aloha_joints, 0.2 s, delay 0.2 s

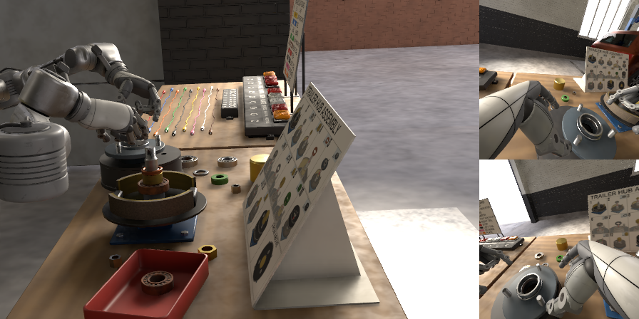R joints 85 31 -75 129 33 -75 142, 508 185 147, 1 71 -71, 100 -4 -2, 46, tips 12 8 134, 16 94 135, 7 47 80, -11 44 71. L joints -7 81 23 129 99 -54 53, 507 369 145, 2 -71 -71, -100 -5 2, 46, tips 12 -8 134, 16 -93 135, 6 -47 80, -11 -43 72. Torso joints 543. Base. Camera 789 -1104 487, -2 95 -30, 100 1 -4
[-0.116, 1.420, 0.399, 2.247, 1.736, -0.936, 0.926, 0.44, 0.012, -0.008, 0.134, 0.016, -0.093, 0.135, 0.006, -0.047, 0.080, -0.011, -0.043, 0.072, 1.476, 0.536, -1.313, 2.258, 0.571, -1.315, 2.471, 0.45, 0.012, 0.008, 0.134, 0.016, 0.094, 0.135, 0.007, 0.047, 0.080, -0.011, 0.044, 0.071, 0.543, 0.000, 0.000, 0.000]

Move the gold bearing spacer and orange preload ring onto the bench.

[-0.097, 1.441, 0.429, 2.235, 1.774, -0.962, 0.935, 0.44, 0.012, -0.009, 0.134, 0.016, -0.094, 0.135, 0.006, -0.047, 0.080, -0.011, -0.043, 0.072, 1.507, 0.546, -1.285, 2.262, 0.621, -1.322, 2.465, 0.45, 0.012, 0.007, 0.134, 0.017, 0.094, 0.135, 0.007, 0.047, 0.080, -0.011, 0.044, 0.071, 0.540, 0.000, 0.000, 0.000]
